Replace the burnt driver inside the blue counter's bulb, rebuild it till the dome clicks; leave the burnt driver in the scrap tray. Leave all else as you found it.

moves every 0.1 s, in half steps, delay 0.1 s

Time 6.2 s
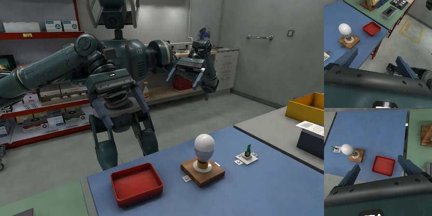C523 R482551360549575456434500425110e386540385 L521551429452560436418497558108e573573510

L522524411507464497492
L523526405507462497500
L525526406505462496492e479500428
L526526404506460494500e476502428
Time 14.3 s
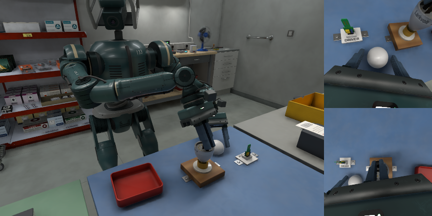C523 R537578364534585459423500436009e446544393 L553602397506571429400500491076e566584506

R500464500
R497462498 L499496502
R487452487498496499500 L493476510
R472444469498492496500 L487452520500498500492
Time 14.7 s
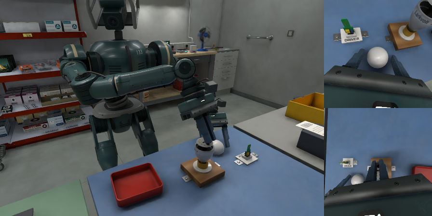C523 R537571364534585459423500436009e446541393 L553601397506571429400500491076e566583506

R450458449496488495500 L482424517502492501500
R435480432496486495500 L479410503503486499492
R427492422494484494500 L476406479503478499492
R427494422496482492500 L474410460504470501494
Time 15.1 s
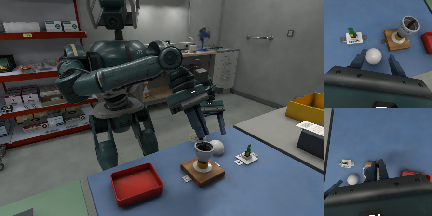C523 R528563355539583460428500430009e436538388 L550587400510571430401500485064e567580502

R428492425496482492500 L467426442503468502500
R426492424494482494500 L459446429500468500500e467446388
R428492425494482494500 L453472420498472499500e473430404
R428494425496482492500 L451488419497476498500e474426417
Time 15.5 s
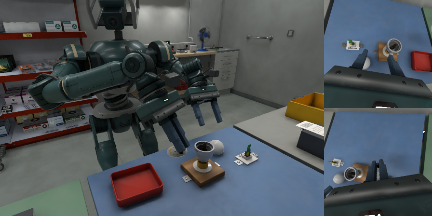C523 R512561338549579462438501421009e419541383 L543572388525573436407500464058e562572478

R428492425496484492500 L458500430496482499500e472442435
R431492427494484494500 L468502447496488499500e474460453
R442494439493486496500 L483502472e485478475
R455496455495490497500
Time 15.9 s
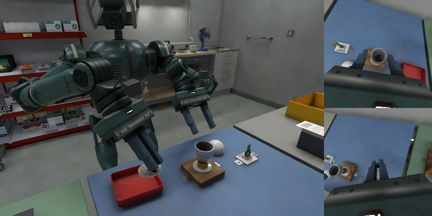C523 R497559322557575466448501414009e408542382 L534570374535571439413500451058e556559464

R477496477497494498500 L500500500500500500500
L500500500
R501500498500500500500
hold
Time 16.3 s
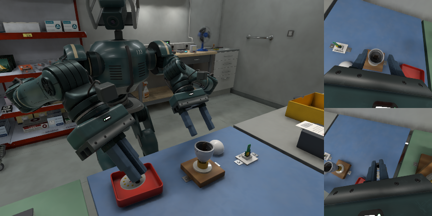C523 R491559316560573467453500412009e406542382 L533570373536571439413500450058e555558463

R500500500
L501502498500500500492
L507516490e505494503
L511530481500502500500e508490503
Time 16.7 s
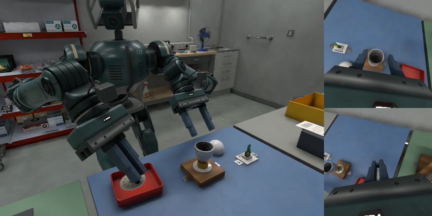C523 R491559316560573467453500412009e406542382 L533571372535571439413500450054e555558463

L511532483500502500492e507496504
L506528492
L502524497499500502492
L500522500
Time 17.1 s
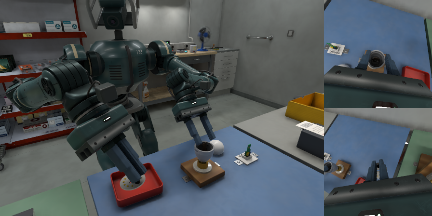C523 R491559316560573467452500412009e406542382 L535577369535571438413500451038e556557463

L500514500500500500492
L500504500
hold
L500500500500500500492
